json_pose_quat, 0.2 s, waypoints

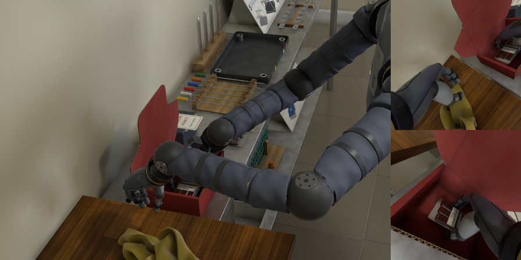R 611 40 19, 0 0 -100, 98 -19 0, 71, tips 15 4 125, 24 90 125, 6 90 126, -10 41 65, -21 39 59. L 650 289 168, 0 0 -100, -86 51 0, 23, tips 15 -28 124, 24 -65 126, 6 -65 125, -10 -40 67, -22 -39 60. Camera 293 1419 1182, 16 -81 -57, -99 -15 -7
{"right": {"position": [0.611, 0.040, 0.019], "rotation": [0.001, 0.770, 0.638, -0.001], "gripper": 0.071, "thumb": [0.015, 0.004, 0.125], "index": [0.024, 0.090, 0.125], "middle": [0.006, 0.090, 0.126], "ring": [-0.010, 0.041, 0.065], "little": [-0.021, 0.039, 0.059]}, "left": {"position": [0.650, 0.289, 0.168], "rotation": [0.001, -0.494, 0.869, 0.000], "gripper": 0.023, "thumb": [0.015, -0.028, 0.124], "index": [0.024, -0.065, 0.126], "middle": [0.006, -0.065, 0.125], "ring": [-0.010, -0.040, 0.067], "little": [-0.022, -0.039, 0.060]}}

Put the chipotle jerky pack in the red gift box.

{"right": {"position": [0.610, 0.039, 0.020], "thumb": [0.015, 0.004, 0.124], "middle": [0.007, 0.090, 0.126], "ring": [-0.010, 0.040, 0.066]}, "left": {"thumb": [0.015, -0.027, 0.124], "index": [0.023, -0.066, 0.126], "little": [-0.021, -0.040, 0.060]}}
